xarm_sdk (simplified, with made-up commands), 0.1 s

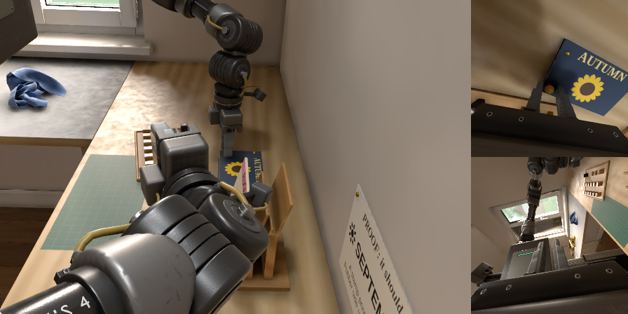R 392 -99 317, -40 92 0, 0 0 -100, 16. L 473 334 41, 0 0 -100, 23 -97 0, 26. Base. Camera 484 -581 602, 1 84 -54, 100 1 4
right.set_servo_cartesian([392.2, -99.3, 317.0, -90.1, -0.1, 23.6])
right.set_gripper_position(123)
left.set_servo_cartesian([473.4, 334.1, 41.1, 180.0, 0.1, 13.3])
left.set_gripper_position(200)
base.move(0.0, 0.0, 0.0)

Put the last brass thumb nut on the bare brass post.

right.set_servo_cartesian([392.5, -99.4, 316.6, -90.0, -0.1, 23.6])
left.set_servo_cartesian([473.4, 333.3, 40.7, 179.9, 0.2, 11.1])
left.set_gripper_position(0)
base.move(0.1, 0.0, 0.0)
